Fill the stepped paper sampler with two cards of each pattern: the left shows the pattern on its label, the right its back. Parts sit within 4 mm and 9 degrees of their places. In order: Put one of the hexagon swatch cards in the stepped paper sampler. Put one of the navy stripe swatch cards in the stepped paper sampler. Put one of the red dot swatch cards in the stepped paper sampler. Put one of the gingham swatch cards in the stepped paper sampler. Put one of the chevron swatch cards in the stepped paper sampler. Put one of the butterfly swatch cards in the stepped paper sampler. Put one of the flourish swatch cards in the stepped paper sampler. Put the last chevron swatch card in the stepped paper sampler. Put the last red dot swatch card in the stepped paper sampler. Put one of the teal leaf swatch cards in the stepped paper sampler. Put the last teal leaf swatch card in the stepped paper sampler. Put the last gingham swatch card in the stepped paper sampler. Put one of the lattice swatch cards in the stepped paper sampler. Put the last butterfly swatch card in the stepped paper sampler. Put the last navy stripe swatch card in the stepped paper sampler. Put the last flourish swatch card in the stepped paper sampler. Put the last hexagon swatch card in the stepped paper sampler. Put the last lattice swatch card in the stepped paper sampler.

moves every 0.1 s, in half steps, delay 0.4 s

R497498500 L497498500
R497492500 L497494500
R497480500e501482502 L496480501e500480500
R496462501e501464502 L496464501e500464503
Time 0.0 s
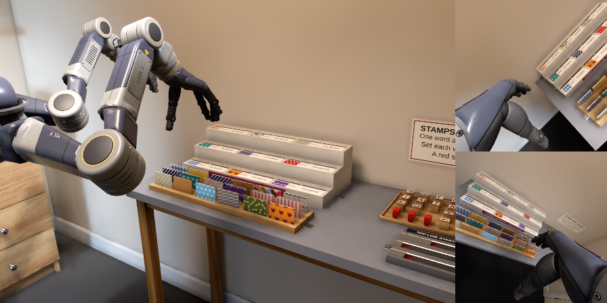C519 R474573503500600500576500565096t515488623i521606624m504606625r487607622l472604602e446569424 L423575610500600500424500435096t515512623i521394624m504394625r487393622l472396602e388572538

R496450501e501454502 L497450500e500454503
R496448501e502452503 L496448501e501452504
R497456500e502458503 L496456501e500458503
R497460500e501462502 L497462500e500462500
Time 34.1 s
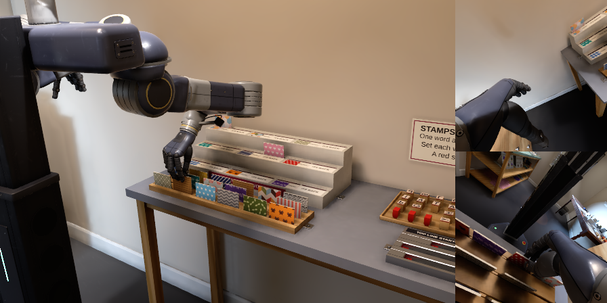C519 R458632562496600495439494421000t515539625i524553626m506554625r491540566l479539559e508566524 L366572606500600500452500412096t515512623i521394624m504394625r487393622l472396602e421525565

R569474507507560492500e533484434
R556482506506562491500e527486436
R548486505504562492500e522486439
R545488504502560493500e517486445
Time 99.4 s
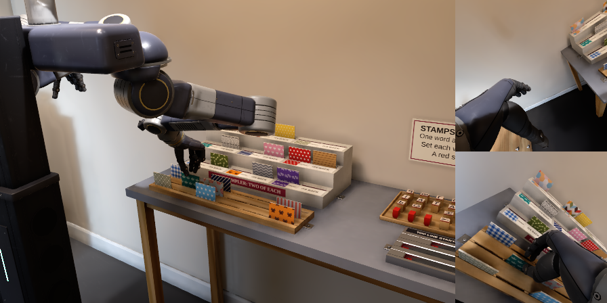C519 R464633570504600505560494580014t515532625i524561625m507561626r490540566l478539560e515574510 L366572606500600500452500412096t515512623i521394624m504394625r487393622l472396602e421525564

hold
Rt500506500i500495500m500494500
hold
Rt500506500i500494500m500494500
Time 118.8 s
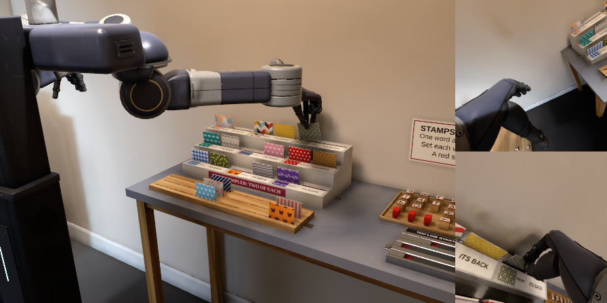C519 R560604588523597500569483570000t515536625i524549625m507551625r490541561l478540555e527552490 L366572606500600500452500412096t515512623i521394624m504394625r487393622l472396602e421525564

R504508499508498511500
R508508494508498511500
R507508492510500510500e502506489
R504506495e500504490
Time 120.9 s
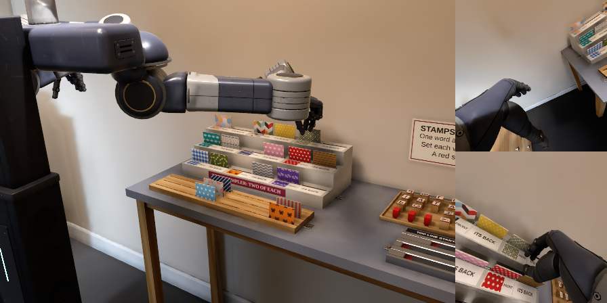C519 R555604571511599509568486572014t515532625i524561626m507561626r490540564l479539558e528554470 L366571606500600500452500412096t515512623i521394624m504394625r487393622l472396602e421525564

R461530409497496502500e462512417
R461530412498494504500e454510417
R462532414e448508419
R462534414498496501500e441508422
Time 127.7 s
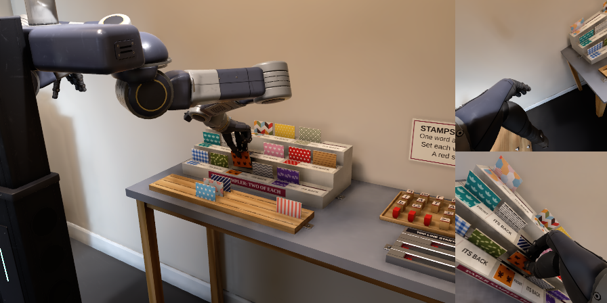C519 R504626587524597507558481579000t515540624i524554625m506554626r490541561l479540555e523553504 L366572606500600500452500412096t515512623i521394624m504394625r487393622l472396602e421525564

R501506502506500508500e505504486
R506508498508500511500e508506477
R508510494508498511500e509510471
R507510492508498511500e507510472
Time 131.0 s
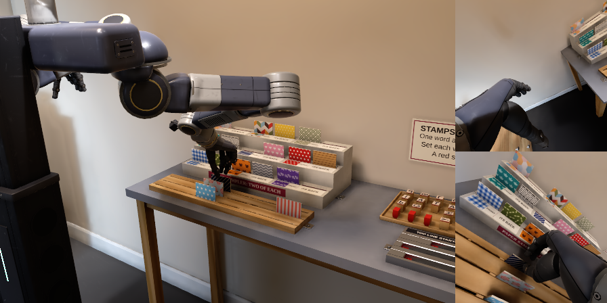C519 R488633564504600505560493580013t515533624i524561626m506561626r490541566l479539560e527558490 L366572606500600500452500412096t515512623i521394624m504394625r487393622l472396602e421525564

hold
Rt500504500i500495500m500495500
Rt500505500i500494500m500494500
Rt500505500i500494500m500494500
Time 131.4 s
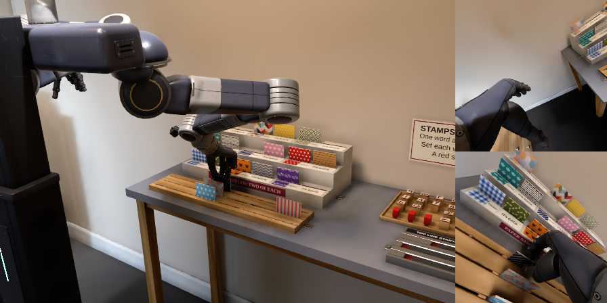C519 R488637564504600505560494580013t515533624i524561626m506561626r490541566l479539560e526561490 L366572606500600500452500412096t515512623i521394624m504394625r487393622l472396602e421525564

Rt500505500i500494499m500494499
R499496498t500504500i500495499m500494499
R499480498t500502500i500497500m500498500e502482503
R501462502t500505498i499498499m500499499r500500499l500500499
R510444517499500496500r500500497l500500498
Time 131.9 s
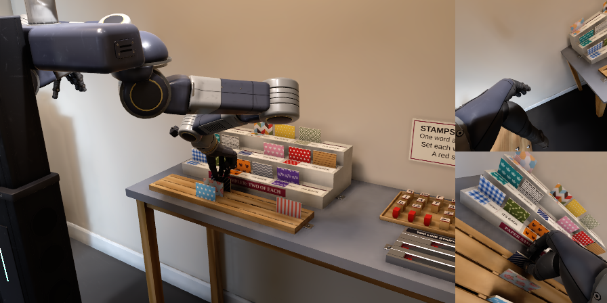C519 R488637564504600505560494580004t515537624i524555626m506556626r490541566l479539560e526561490 L366572606500600500452500412096t515512623i521394624m504394625r487393622l472396602e421525564

R523434535500500493500t500507498i499497499m500496498l500500497
R533438552501502492500r500500497e498456524
R543446563500502490500e495458531
R549452571500500490500t501506498i499496499r499501498l500501498e491466531
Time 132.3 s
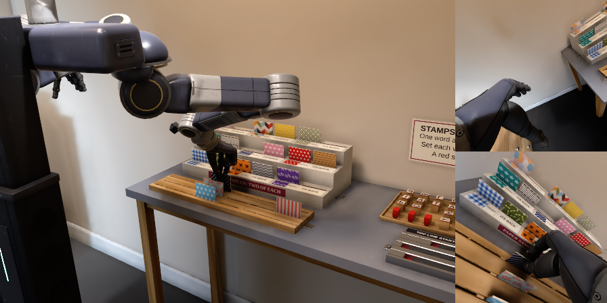C519 R488634564504600505560493580000t515538625i524553626m506553626r490541566l479539560e527558491 L366572606500600500452500412096t515512623i521394624m504394625r487393622l472396602e421525564

R550458572500502490500e491476531
R550466572500502490500e487482537
R549472571501500492500e485488538
R544480564501500492500e486492535
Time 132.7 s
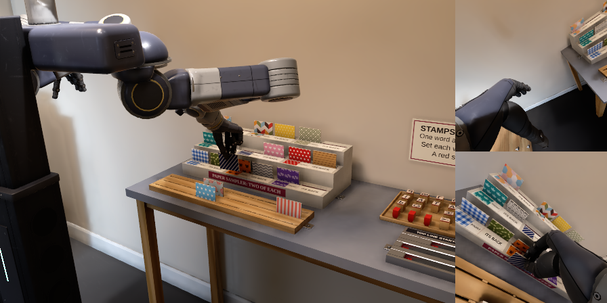C519 R496620575510599505560490579000t515539625i524553626m507553626r491540562l479539557e526549495 L366572606500600500452500412096t515512623i521394624m504394625r487393622l472396602e421525564

R537490555501502492500
R525502538501502492500
R514508522502500493500
R506506508
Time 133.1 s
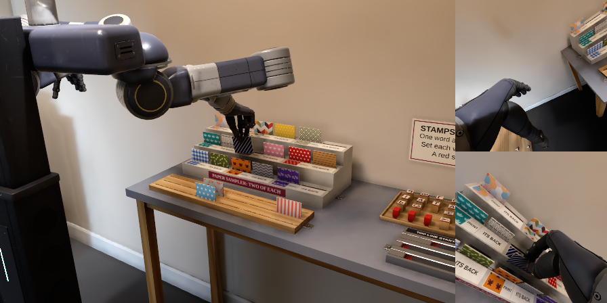C519 R508612591517598505560486579000t515539625i524552626m507553625r490541561l478540555e523544503 L366571606500600500452500412096t515512623i521394624m504394625r487393622l472396602e421525564

hold
hold
hold
R499500498
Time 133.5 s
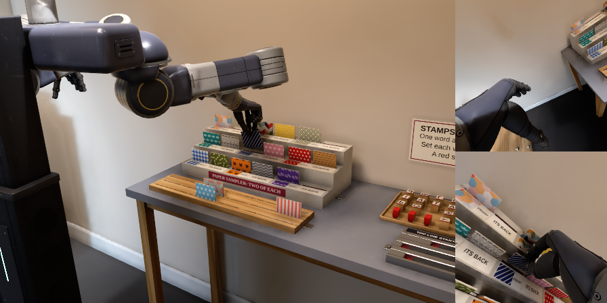C519 R514612601522597505559482578000t515539625i524552626m507553625r490541561l478540555e521545508 L366572606500600500452500412096t515512623i521394624m504394625r487393622l472396602e421525564

hold
R499500498
hold
hold
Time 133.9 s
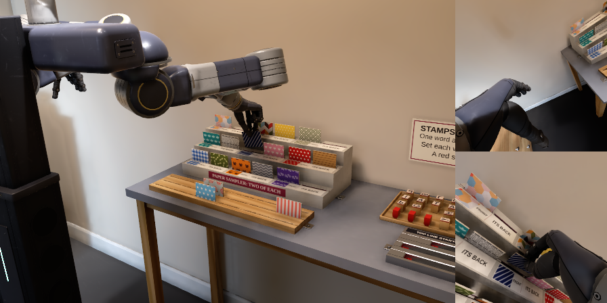C519 R514612601523597505559482578000t515539625i524552626m507553625r490541561l478540555e521545508 L366572606500600500452500412096t515512623i521394624m504394625r487393622l472396602e421525564

hold
R499508496502502503500
R498518494502502506500
R496518491
R496512491501500502500
R495508496502500503500
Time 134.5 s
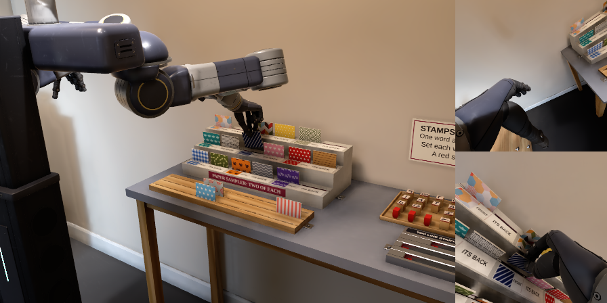C519 R514613601522597506560482578000t515539625i524552626m507553625r490541561l478540555e521546508 L366572606500600500452500412096t515512623i521394624m504394625r487393622l472396602e421525564

R497506502504500505500e500506500
R501506502506500508500e505508489
R506508498510498510500e509512479
R508510494511498512500e512514472
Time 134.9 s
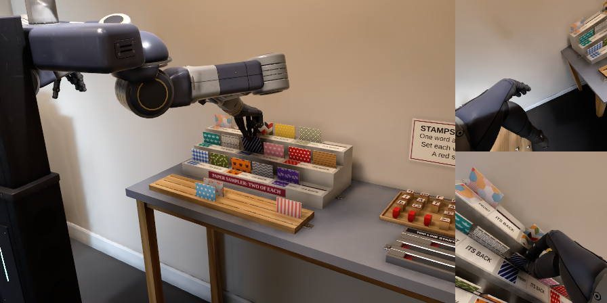C519 R514616600519598507561483578000t515538625i524552626m507552625r490541561l478540555e522548507 L366572606500600500452500412096t515512623i521394624m504394625r487393622l472396602e421525564

R507510492508498511500
R504504495505500506500
hold
hold
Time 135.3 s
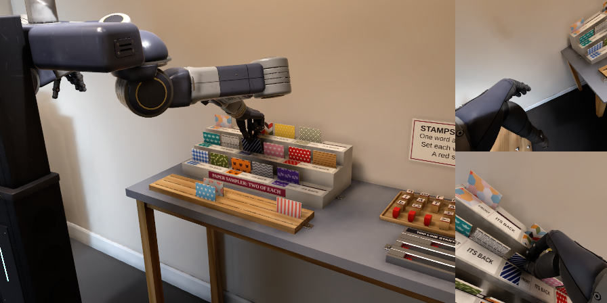C519 R514618600513598512561483577000t515538625i524552626m507553625r490541561l478540555e523550504 L366572606500600500452500412096t515512623i521394624m504394625r487393622l472396602e421525564

R498500497t501505498i500498499m499498499
R496498495t500502500i500499500m500499500
Rt500499500i500501500m500501500
R496494495t500497500i499502500m500502500
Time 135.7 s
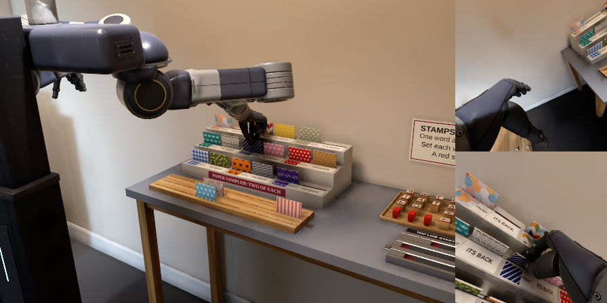C519 R515619600509598515562483577000t515539625i524552626m507553625r490541561l478540555e524552501 L366571606500600500452500412096t515512623i521394624m504394625r487393622l472396602e421525564

R495476494t500496500i500504500m500503499
R492460489t500495500i500504500m500503499
R472466466498498501500t500496500i500507499m500506499r500500502l500500502e507476482
R452484441494498502500i500505499m500505500r500499503l500499502e509480471
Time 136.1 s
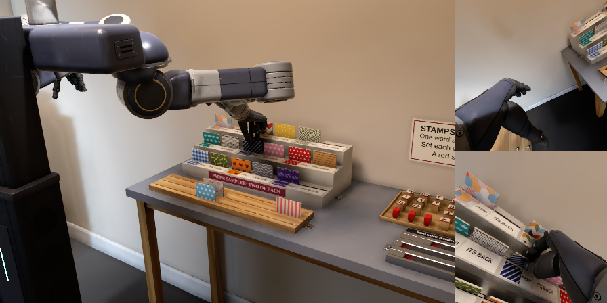C519 R515619599509598515562483577001t515538625i524553626m507554626r490541561l478540555e524552501 L366572606500600500452500412096t515512623i521394624m504394625r487393622l472396602e421525564

R443498425t500499500m500503500l501499503e509490471
R439508420497500502500r500499503e507498472
R439514420495498504500r500500502l501500502e506506474
R439520420494498502500i500499500r500500502e506512481
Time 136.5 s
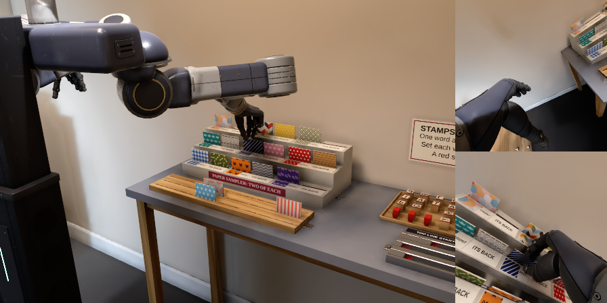C519 R511613594508599514561484577012t515533625i524560626m507560625r490541562l478540556e525548498 L366571606500600500452500412096t515512623i521394624m504394625r487393622l472396602e421525564

R439524420494500502500l500500501e504514485
R439524423e501520492
R440528425496498501500e502524493
R443532425494498502500e499530498
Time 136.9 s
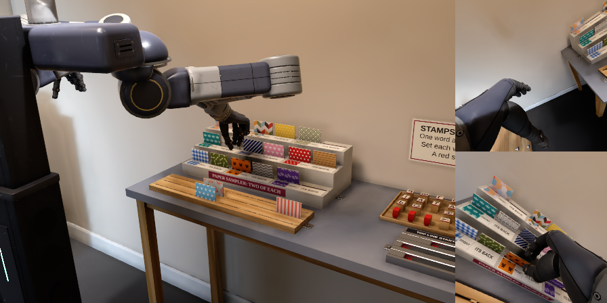C519 R498615577506599511561487578014t515532625i524561625m507561625r490540565l479539559e527547491 L366572606500600500452500412096t515512623i521394624m504394625r487393622l472396602e421525564

R449536433e498530507
R457536445496498501500
R470534462496498501500
R481530477497500502500
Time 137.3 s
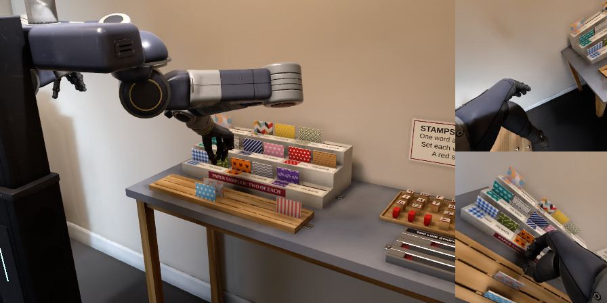C519 R485621560505600508560490579014t515532625i524561625m507561625r490540566l479539560e527552489 L366571606500600500452500412096t515512623i521394624m504394625r487393622l472396602e421525564

R490518490
R496506495
hold
hold
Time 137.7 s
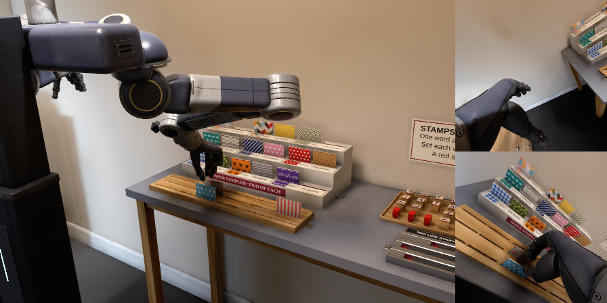C519 R478628550504600506560493580014t515532625i524561625m507561625r490540566l479539560e527559490 L366572606500600500452500412096t515512623i521394624m504394625r487393622l472396602e421525564

hold
hold
hold
hold
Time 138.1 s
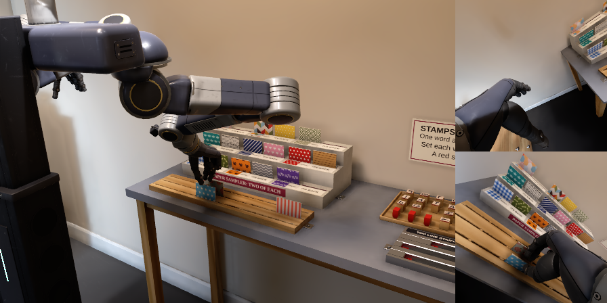C519 R477631548504600505560494580014t515532625i524561625m507561625r490540566l479539560e526561490 L366572606500600500452500412096t515512623i521394624m504394625r487393622l472396602e421525564

hold
hold
hold
hold
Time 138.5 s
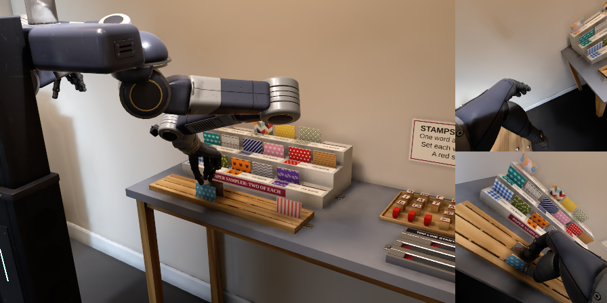C519 R477631548504600505560494580014t515532625i524560625m507561625r490540566l479539560e526561490 L366572606500600500452500412096t515512623i521394624m504394625r487393622l472396602e421525564

R500516500
R500530503
R498528501
R499518498e496506505
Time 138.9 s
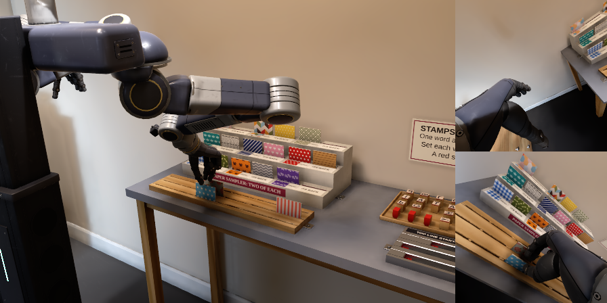C519 R477631548504600505560494580014t515532625i524561625m507561625r490540566l479539560e526561490 L366572606500600500452500412096t515512623i521394624m504394625r487393622l472396602e421525564

R499510498
hold
hold
Rt500505500i500496500m500496500
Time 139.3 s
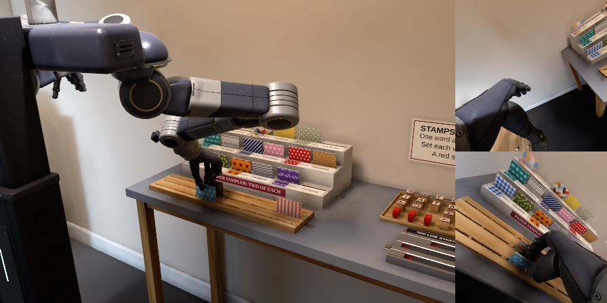C519 R477636549504600505560494580014t515532625i524561625m507561625r490540566l479539560e526564490 L366572606500600500452500412096t515512623i521394624m504394625r487393622l472396602e421525564

Rt500506500i500495500m500495500
Rt500506500i500495500m500495500
Rt500506500i499495500m500495500
Rt500505500i500495500m500495500
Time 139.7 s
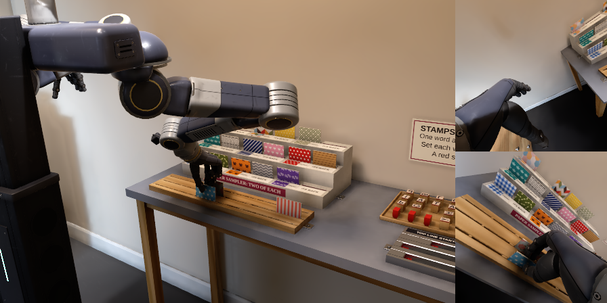C519 R477637549504600505560494580014t515532625i524561625m507561625r490540566l479539560e526564491 L366572606500600500452500412096t515512623i521394624m504394625r487393622l472396602e421525564

Rt500502500i500495500m500495500
Rt500506498i499498499m499499499r500500499l500500499
Rr500500497l500500498
R499496498l501500497
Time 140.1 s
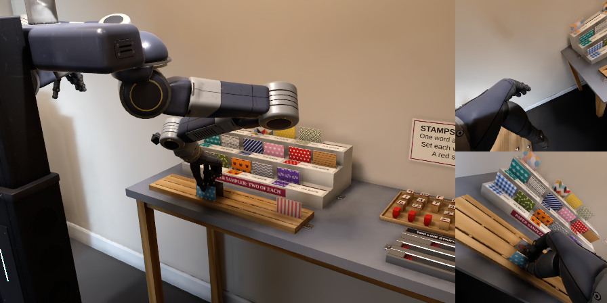C519 R477637549504600505560494580002t515539625i524555626m507556625r490540566l479539560e525564491 L366572606500600500452500412096t515512623i521394624m504394625r487393622l472396602e421525564

R499480498t501505498r500500497
R502458499m500498499r500501498l501501498
R522440499499500498500e510448483
R543428498496500498500
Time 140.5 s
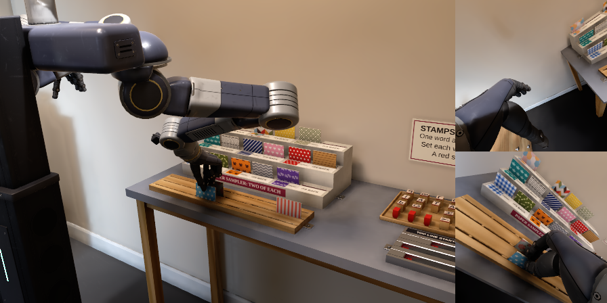C519 R477637549504600505560494580000t515540625i524554626m506555625r490540564l478539558e526564490 L366572606500600500452500412096t515512623i521394624m504394625r487393622l472396602e421525564

R563430498495500496500
R578438498
R586446496502500493500e496432416
R590454494506500491500e488442419
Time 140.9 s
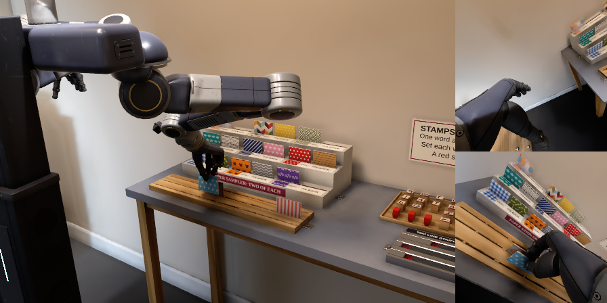C519 R480627549504600504560494580000t515540624i523554626m506555625r490541562l479540556e527558488 L366572606500600500452500412096t515512623i521394624m504394625r487393622l472396602e421525564

R591462496506502491500e486448426
R595466498502502493500e481456437
R596470497500500493500e482470444
R596474497500500493500e485496449
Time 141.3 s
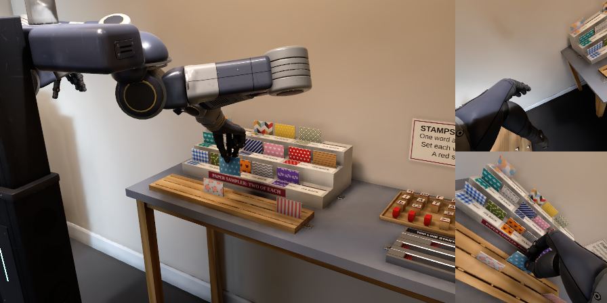C519 R498614549508600504560492580000t515540624i523554626m506555625r490541562l479540556e528542472 L366571606500600500452500412096t515512623i521394624m504394625r487393622l472396602e421525564

R596482497501502494500e489504458
R599490497501502494500
R599498497501500492500
R596510497501500492500e499504496
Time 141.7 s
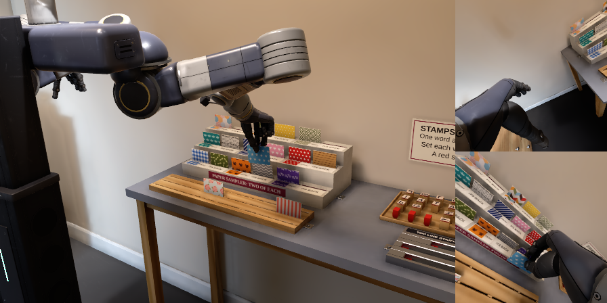C519 R520607548514599505560488579000t515540624i523554626m506555625r490541562l479540556e525532457 L366571606500600500452500412096t515512623i521394624m504394625r487393622l472396602e421525564

R589530497500502493500
R575548497500502493500
R546562499
R522564499500500497500t500504499r500500499l500500499
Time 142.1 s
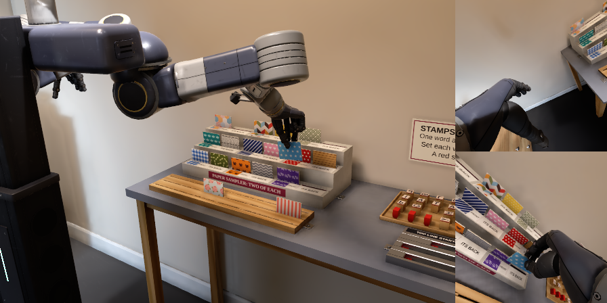C519 R542606548518598505560485579000t515540624i523554626m506555625r490541562l479540556e523532450 L366571606500600500452500412096t515512623i521394624m504394625r487393622l472396602e421525564

R504552499
R497534500e504530505
R494516499
hold
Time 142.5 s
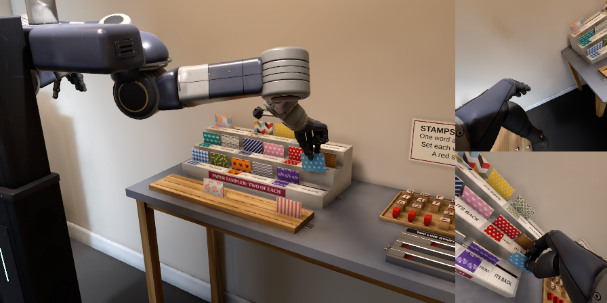C519 R556615548521598504560483578000t515540624i523554626m506555625r490541562l479540556e524540451 L366572606500600500452500412096t515512623i521394624m504394625r487393622l472396602e421525564

hold
hold
hold
hold
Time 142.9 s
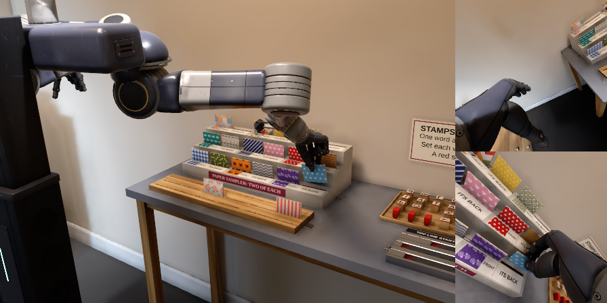C519 R557624548522597504560483578000t515540625i523554626m506555625r490541561l479540555e525547452 L366571606500600500452500412096t515512623i521394624m504394625r487393622l472396602e421525564

R497496500
hold
R497496500
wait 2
R496512498502500499500
R495526496504500499500
R492524493
